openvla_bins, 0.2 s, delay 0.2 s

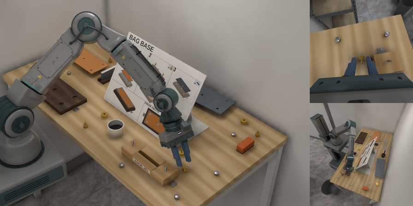R 98 198 1622, 27 93 25, -81 36 -46, 28. Base. Camera 1202, 0 -79 -62

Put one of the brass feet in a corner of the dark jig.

129 129 128 127 132 129 65 128 128 128
